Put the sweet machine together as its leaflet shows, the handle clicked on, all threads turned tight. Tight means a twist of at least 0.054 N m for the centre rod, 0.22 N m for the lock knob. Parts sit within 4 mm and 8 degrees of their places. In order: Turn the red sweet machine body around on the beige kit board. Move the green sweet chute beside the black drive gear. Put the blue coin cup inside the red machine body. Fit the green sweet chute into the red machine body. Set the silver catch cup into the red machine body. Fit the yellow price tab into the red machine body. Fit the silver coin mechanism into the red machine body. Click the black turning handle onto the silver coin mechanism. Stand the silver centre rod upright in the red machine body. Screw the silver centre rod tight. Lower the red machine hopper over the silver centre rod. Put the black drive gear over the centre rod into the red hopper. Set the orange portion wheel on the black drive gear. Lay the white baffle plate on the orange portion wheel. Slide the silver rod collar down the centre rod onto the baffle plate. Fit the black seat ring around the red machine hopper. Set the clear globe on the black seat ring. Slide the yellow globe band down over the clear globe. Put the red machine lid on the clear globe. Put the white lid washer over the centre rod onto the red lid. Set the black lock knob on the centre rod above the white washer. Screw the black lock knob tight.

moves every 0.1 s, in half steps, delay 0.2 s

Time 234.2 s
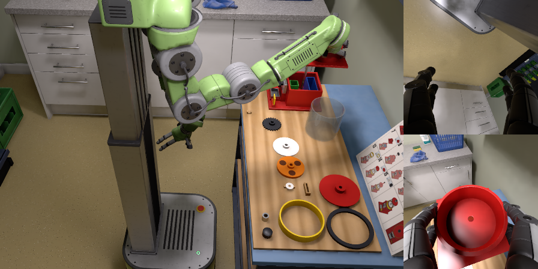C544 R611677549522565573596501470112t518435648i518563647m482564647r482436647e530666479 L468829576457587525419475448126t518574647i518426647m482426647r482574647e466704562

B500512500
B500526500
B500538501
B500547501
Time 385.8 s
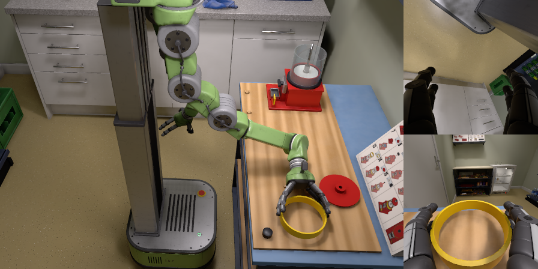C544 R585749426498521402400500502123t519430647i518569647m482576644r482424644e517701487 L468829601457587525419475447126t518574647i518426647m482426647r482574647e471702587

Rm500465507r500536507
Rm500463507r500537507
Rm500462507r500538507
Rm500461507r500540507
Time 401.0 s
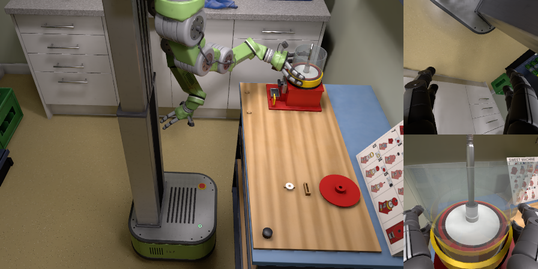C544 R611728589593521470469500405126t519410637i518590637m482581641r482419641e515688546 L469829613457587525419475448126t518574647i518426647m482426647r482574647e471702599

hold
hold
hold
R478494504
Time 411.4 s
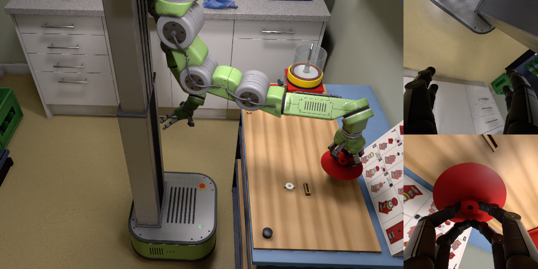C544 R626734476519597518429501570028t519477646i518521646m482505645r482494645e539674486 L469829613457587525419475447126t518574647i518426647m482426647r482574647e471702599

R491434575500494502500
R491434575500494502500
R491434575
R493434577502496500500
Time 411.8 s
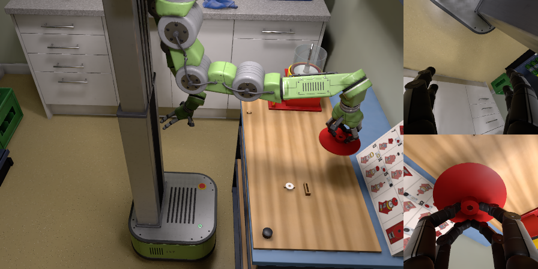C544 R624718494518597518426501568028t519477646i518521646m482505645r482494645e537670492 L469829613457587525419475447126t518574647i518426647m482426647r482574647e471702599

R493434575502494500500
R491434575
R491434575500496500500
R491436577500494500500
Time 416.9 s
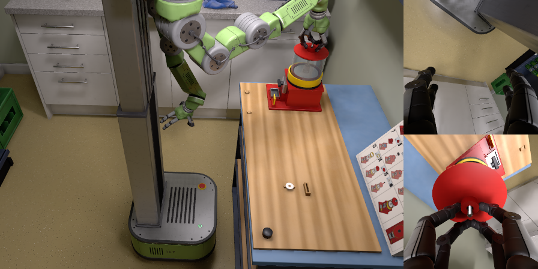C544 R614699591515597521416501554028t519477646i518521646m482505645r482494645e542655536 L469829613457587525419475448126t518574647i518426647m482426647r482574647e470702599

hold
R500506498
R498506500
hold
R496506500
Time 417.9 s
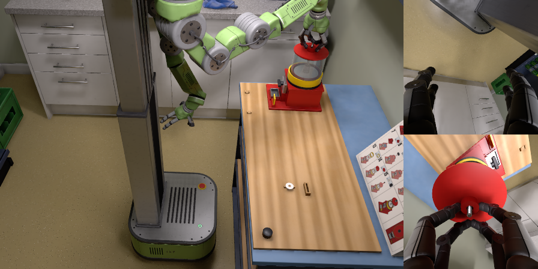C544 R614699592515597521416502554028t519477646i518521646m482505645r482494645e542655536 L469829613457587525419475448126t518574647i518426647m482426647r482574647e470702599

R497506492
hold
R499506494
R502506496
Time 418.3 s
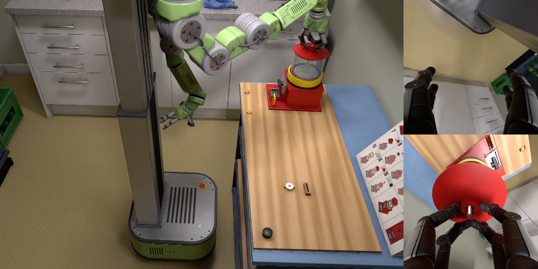C544 R614699591515597521416501554028t518477646i518521646m482505645r482494645e542655536 L469829613457587525419475447126t518574647i518426647m482426647r482574647e470702599

R502506496
R502506498
hold
R498506498
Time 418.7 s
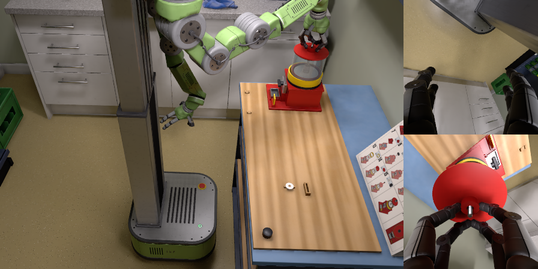C544 R614699591515597521416501554028t519477646i518521646m482505645r482494645e542655536 L469829613457587525419475448126t518574647i518426647m482426647r482574647e470702599

R496506496
hold
hold
hold
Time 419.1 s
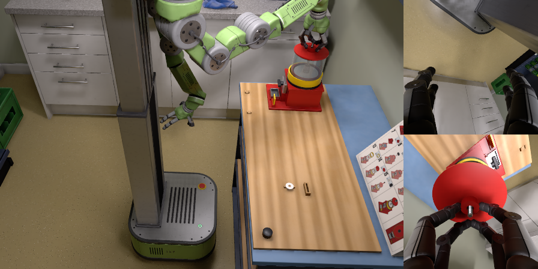C544 R614699591515597521416501554028t519477646i518521646m482505645r482494645e542655536 L469829613457587525419475448126t518574647i518426647m482426647r482574647e470702599

R500506498
R502506498
R500506500
R498506500
R496506502
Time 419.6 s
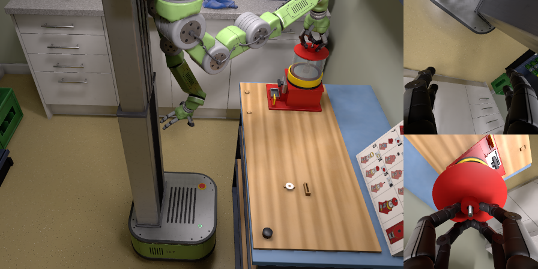C544 R614699592515597521416501554028t519477646i518521646m482505645r482494645e542654536 L469829613457587525419475447126t518574647i518426647m482426647r482574647e470702599

R494506501
R494504499
R494498497
R494498497
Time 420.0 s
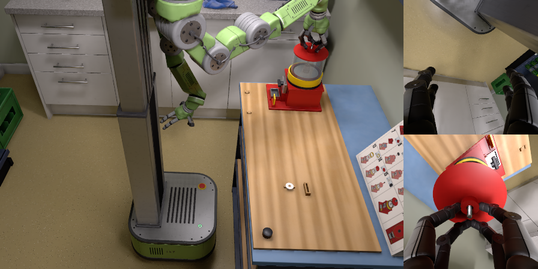C544 R614700592515597521416501554028t519477646i518521646m482505645r482494645e542655536 L469829613457587525419475448126t518574647i518426647m482426647r482574647e470702599

R493498495
R495498492
R499498492t500515495i500481494r500516492
hold
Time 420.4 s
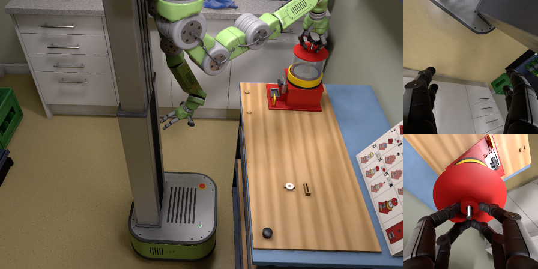C544 R613700591515597521416501554028t519477646i518521646m482505645r482494645e541656536 L469829613457587525419475448126t518574647i518426647m482426647r482574647e470702599

R501498494
R504498496
R504500498
R502500500
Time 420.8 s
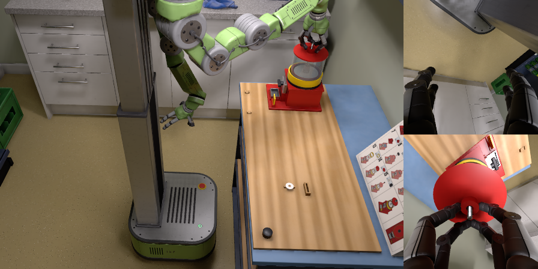C544 R614700591515597521416501554028t519477646i518521646m482505645r482494645e542655536 L469829613457587525419475447126t518574647i518426647m482426647r482574647e470702599

R502500502
R498500500
R496500498
R496500498
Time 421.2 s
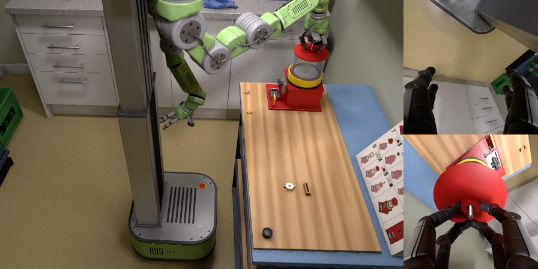C544 R614700591514597521416501554028t519477646i518521646m482505645r482494645e542655536 L469829613457587525419475448126t518574647i518426647m482426647r482574647e470702599

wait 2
Rt500507498i500490497m500491496r500509496
Rt500501500i500500501m500499500r500501500
Rt500499500i500501500m500501500r500499500
Rt500499500i500502500m500502500r500498500
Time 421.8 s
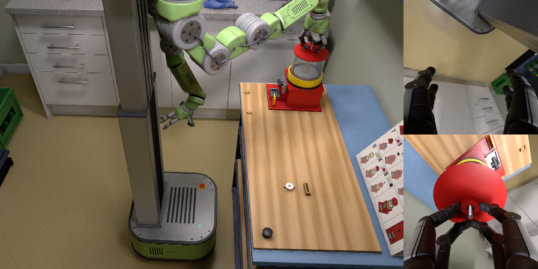C544 R614700591514597521416501554032t519475647i518523646m482507646r482492646e542655536 L469829613457587525419475448126t518574647i518426647m482426647r482574647e470702599

Rt500498500i500502500
Rt500498499i500503500m500502499r500498499
Rt500491499i500510500m500513500r500487500
Rt500490500i500515500m500522501r500478501
Rt500493500i500516500m500521501r500479501
Rt500499501i500514501m500514501r500486501
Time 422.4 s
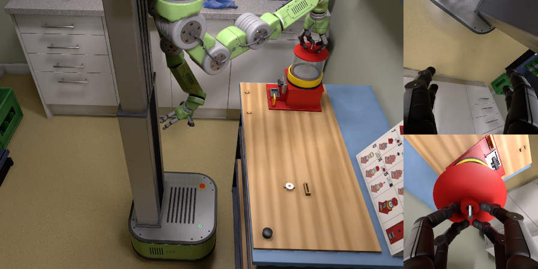C544 R614700591515597521416501554045t519468646i518528646m482517646r482483646e542655536 L469829613457587525419475448126t518574647i518426647m482426647r482574647e470702599

Rt500503500
hold
hold
Rt500501500i500502500
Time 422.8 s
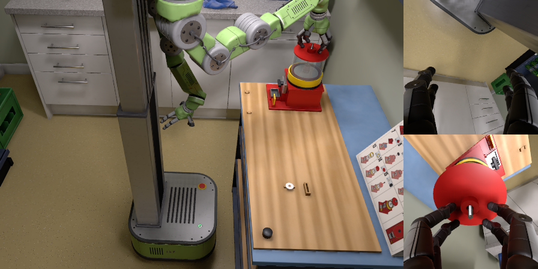C544 R614700591514597521416501554054t519468646i518539646m482531647r482469647e542655536 L469829613457587525419475448126t518574647i518426647m482426647r482574647e470702599

hold
Ri500500501
hold
Ri500499501
R498488498i500498501
R498468498i500498500
R502448496500500500500i500496500
R505438491i500495499
R513448469496502504500t500505500i500495500m500496500r500504500
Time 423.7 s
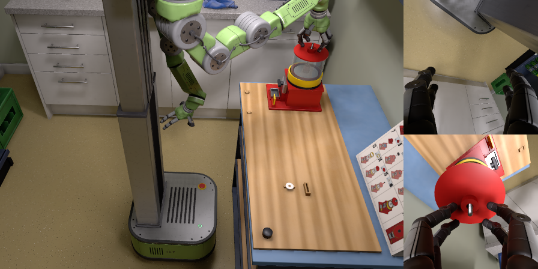C544 R614694591514597521416501554052t519468646i518537647m482531647r482469647e543651536 L469829613457587525419475447126t518574647i518426647m482426647r482574647e470702599

R524472434493504511500i500495500
R529490403489506513500i500495500
R524496387487506515500i500495500
R513498382487506515500t500503499i500495499m500495499r500505499
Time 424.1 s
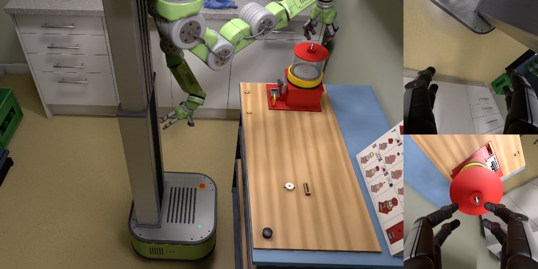C544 R619688579509598516417498556042t519473646i518531647m482527647r482472647e548644533 L469829613457587525419475448126t518574647i518426647m482426647r482574647e470702599

R507500383487508515500t499500500i500497500m500500501r500501500
R504504385487508513500t500499500m500501500
R498510386485506513500r500498500
R490520388485506515500
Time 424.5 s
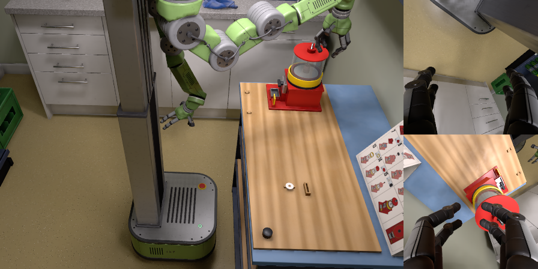C544 R622688558500600508420495560037t518474646i518527646m482525647r482475646e551639523 L469829613457587525419475447126t518574647i518426647m482426647r482574647e470702599

R482530391485506515500r500499500
R476538396485506513500
R471544398485506513500
R463550403485506513500
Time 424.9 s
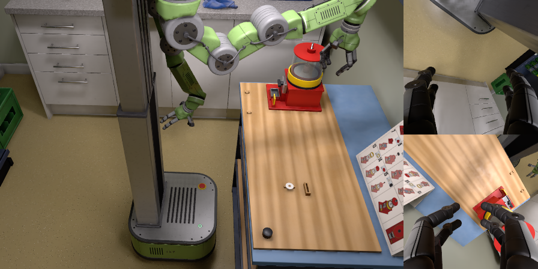C544 R619694531489599497424493565038t519473646i518527647m482527647r482473646e551642515 L469829613457587525419475447126t518574647i518426647m482426647r482574647e470702599

R457554407485506513500
R456558414485506513500
R454562416485508513500
R452564416483506514500
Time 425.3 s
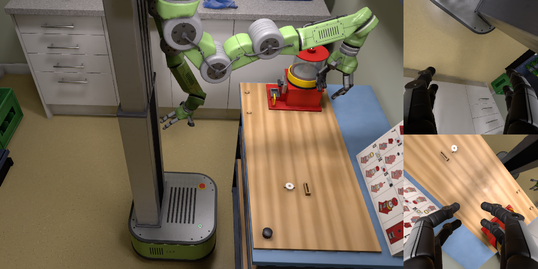C544 R611706511479597488428493569038t519473646i518527647m482527647r482473646e548650508 L469829613457587525419475447126t518574647i518426647m482426647r482574647e470702599

R452564418483506514500
R452562418483506512500
R452564418485506511500
R452564418485506511500
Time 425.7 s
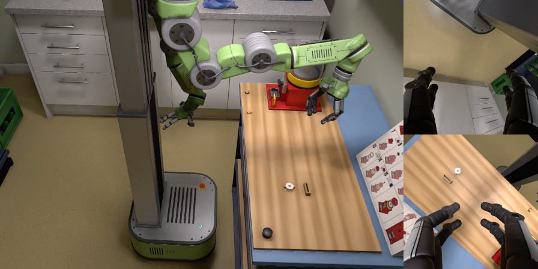C544 R602717496470593480432494573038t519473646i518527647m482527647r482473646e543659502 L469829613457587525419475447126t518574647i518426647m482426647r482574647e470702599

R450564418483506512500
R450564418483506512500
R453564420483504512500
R457560428485504509500
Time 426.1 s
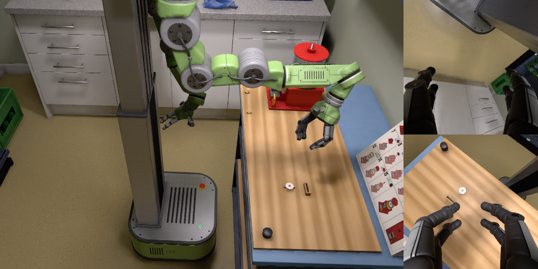C544 R592731478461588471436497576038t519473646i518527647m482527647r482473646e539669497 L469829613457587525419475447126t518574647i518426647m482426647r482574647e470702599

R465552445490502505500
R477538466494500503500
R487522485
R493510495
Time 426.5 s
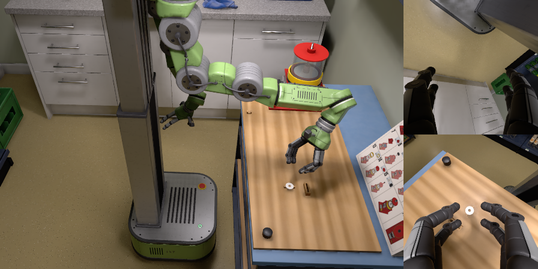C544 R584744463455582465438500578038t519473646i518527647m482527647r482473646e536678493 L469829613457587525419475447126t518574647i518426647m482426647r482574647e470702599

R496508498
R498506500
R498504500
R496502500
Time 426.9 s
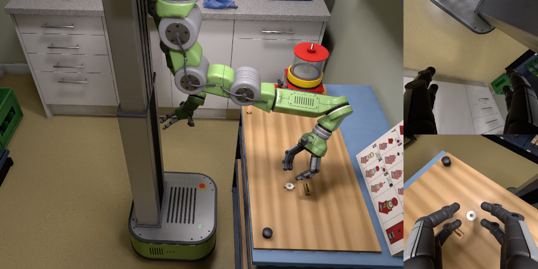C544 R583746462455582464437500578038t519473646i518527647m482527647r482473646e536679493 L469829613457587525419475447126t518574647i518426647m482426647r482574647e470702599

R496502498
hold
hold
hold
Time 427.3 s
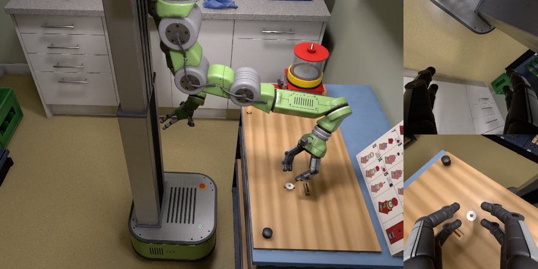C544 R583747462455582464437500578038t519473646i518527647m482527647r482473646e536680493 L469829613457587525419475447126t518574647i518426647m482426647r482574647e470702599

hold
hold
hold
R498500502
R498500504
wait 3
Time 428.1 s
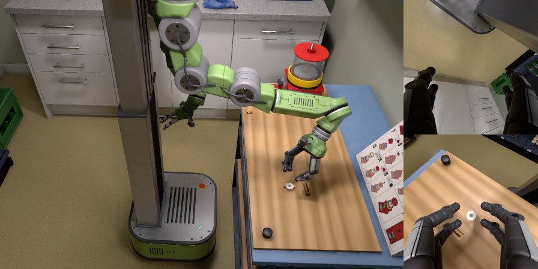C544 R583747462455582464437500578038t519473646i518527647m482527647r482473646e536680493 L469829613457587525419475447126t518574647i518426647m482426647r482574647e470702599

R492516497
R485534493500502500500
R483542489
R485540491
R487534493
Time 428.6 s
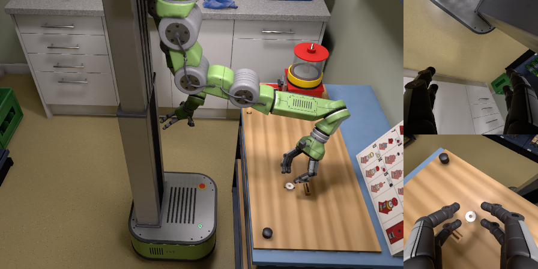C544 R581753461455582464438500579038t519473646i518527647m482527647r482473646e535683493 L469829613457587525419475447126t518574647i518426647m482426647r482574647e470702599

R489524495
hold
R496504500
hold
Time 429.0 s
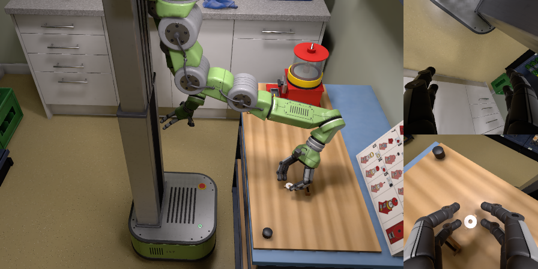C544 R579758460455582464438500579038t519473646i518527647m482527647r482473646e534685492 L469829613457587525419475447126t518574647i518426647m482426647r482574647e470702599

Rt500502500i500497500m500497500r500502500
Rt500507500i500491500m500492500r500508500
Rt500511500i500488500m500488500r500511500
Rt500511500i500488500m500488500r500511500
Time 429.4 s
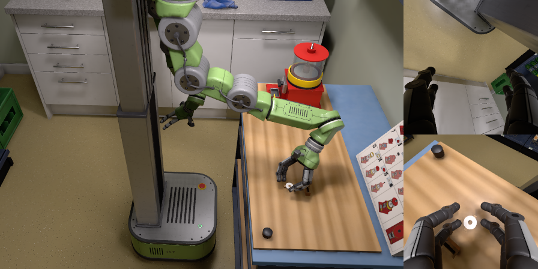C544 R579759460455582464438500578036t519474646i518525647m482526647r482474646e534685492 L469829613457587525419475447126t518574647i518426647m482426647r482574647e470702599

Rt500510500i500494500m500493500r500510500
R498498500t500504500i500495500m500500499r500499500
Rt500499500i500498499m500498499r500501499
R498500500t500501499i500493498m500492498r500506498
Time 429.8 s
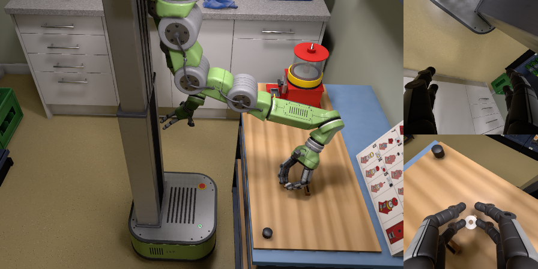C544 R579758460455582464438500578010t519487646i518514647m482517647r482484647e534685492 L469829613457587525419475447126t518574647i518426647m482426647r482574647e470702599

Rt500504498i500492496m500490497r500509497
Ri500493497m500490497
Rt500504499i500495498m500490497r500510497
Rt500503499i500496499m500489496r500511496
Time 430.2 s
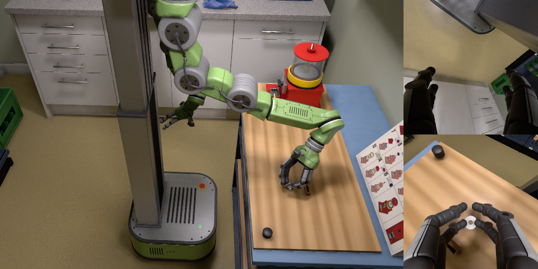C544 R579758460455582464438500578000t519490645i518506644m482515646r482485646e534685492 L469829613457587525419475447126t518574647i518426647m482426647r482574647e470702599

Rt500503499i500496498m500487495r500513495
Rt500503498i500495497m500486494r500514494
Rt500501499i500498499m500489496r500511496
Rt500497501i500504502m500495498r500505498
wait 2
Rt500503499i500495498m500489496r500511496
Rt500509496i500488494m500482492r500519492
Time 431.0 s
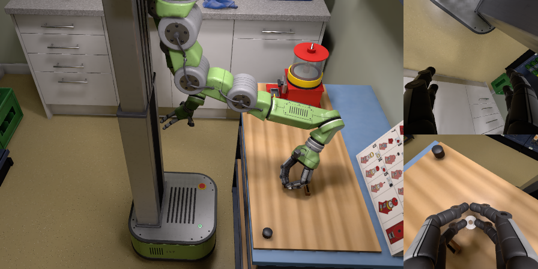C544 R579758460455582464438500579003t519489645i518507645m482514646r482484646e534685492 L469829613457587525419475447126t518574647i518426647m482426647r482574647e470702599

Rt500509496i500487493m500480491r500520491
Ri500490495
Rt500501500i500499500m500489496r500511496
Rt500496501i500505502m500495498r500505498
Ri500506502
Rt500497501i500504501
Rt500504499i500495498m500489496r500512496
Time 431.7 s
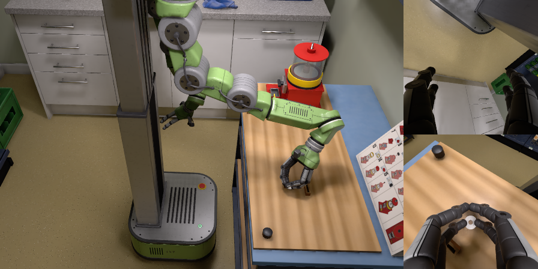C544 R579758460455582464438500579000t519490645i518505644m482514646r482484646e534685492 L469829613457587525419475447126t518574647i518426647m482426647r482574647e470702599

Rt500509496i500487494m500482492r500519492
Rt500510495i500486493m500480491r500520491
Rt500507497i500490495
Rt500499500i500499500m500489496r500511496
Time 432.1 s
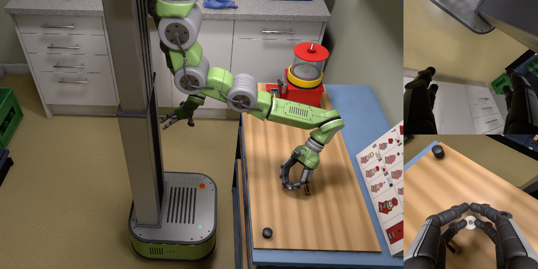C544 R579758460455582464438500579000t519492644i518504643m482514646r482484646e534685492 L469829613457587525419475447126t518574647i518426647m482426647r482574647e470702599

Rt500495502i500506503m500495499r500505499
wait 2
Rt500504499i500495498m500489496r500511496
Rt500510496i500487493m500482492r500519492
Rt500511496i500485493m500480491r500520491
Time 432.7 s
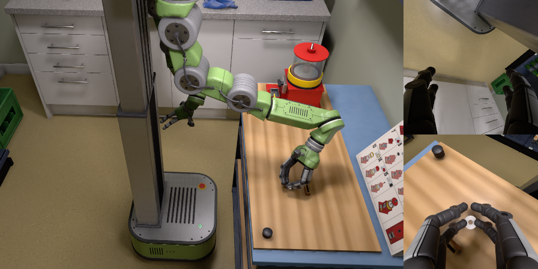C544 R579758460455582464438500579005t519487645i518509645m482514647r482484647e534685492 L469829613457587525419475447126t518574647i518426647m482426647r482574647e470702599

Rt500507497i500490495
Rt500499500i500499500m500489496r500511496
Rt500495501i500506502m500496498r500505498
hold
hold
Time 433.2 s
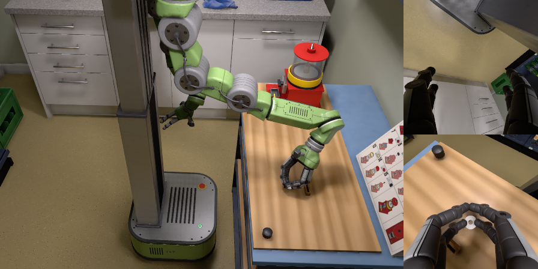C544 R579758460455582464438500579001t519489645i518506644m482514647r482485647e534685492 L469829613457587525419475447126t518574647i518426647m482426647r482574647e470702599

Rt500504499i500496498m500489496r500511496
Rt500509496i500487494m500481492r500518492
Rt500510496i500485493m500480491r500520491
Ri500489495
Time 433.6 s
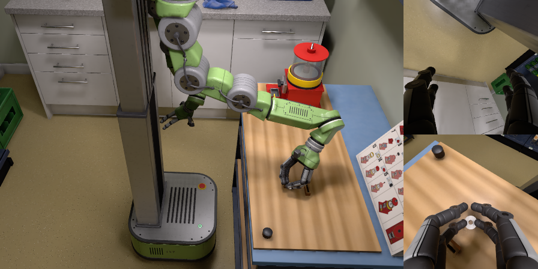C544 R579758460455582464438500579000t519491644i518505643m482514646r482485646e534685492 L469829613457587525419475447126t518574647i518426647m482426647r482574647e470702599

Rt499500500i500499500m500489496r500511496
Rt500495502i500506503m500495499r500505499
Ri500506502
Rt500497501m500495498
Rt500504499i500496498m500489496r500511496
Rt500510496i500487494m500482492r500519492
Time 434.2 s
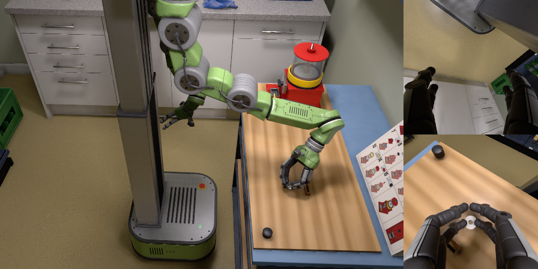C544 R579758460455582464438500579004t519487645i518508645m482514647r482485647e534685492 L469829613457587525419475447126t518574647i518426647m482426647r482574647e470702599

R498500500t500511496i500486494m500480491r500520491
R498496500
R498490500t500500499i500499500m500489496r500511496
R498478500t500495501i500506502m500496498r500504498
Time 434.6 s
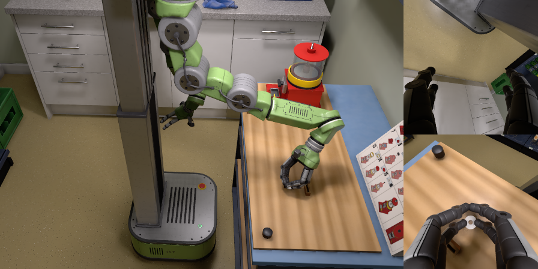C544 R579758460455582464438500579000t518492644i518503643m482514647r482485647e534685492 L469829613457587525419475447126t518574647i518426647m482426647r482574647e470702599

R498466500
R498452500
R498448500t500504499i500496498m500489496r500511496
R498464500t500509496i500487494m500482492r500518492
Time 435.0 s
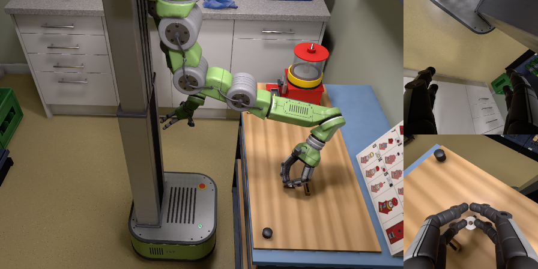C544 R579752460455582464438500578005t518487645i518508644m482514646r482485646e533683493 L469829613457587525419475447126t518574647i518426647m482426647r482574647e470702599

Rt500510496i500486493m500481491r500519491
Ri500490495
Rt500500501i500500501m500490496r500511496
Rt500495502i500506503m500496499r500504499
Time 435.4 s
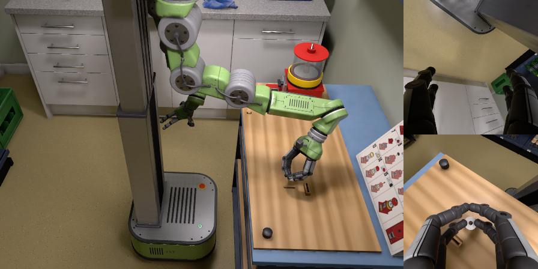C544 R579747460455582464438500578000t518492643i518503642m482514646r482485646e532681493 L469829613457587525419475447126t518574647i518426647m482426647r482574647e470702599

R498498500
R498496504502498500500t500498500i500503501m500494498r500506498
R501490516502494500500t500505498i500493497m500487495r500513495
R505484528500490500500t500511495i500486493m500481491r500519491
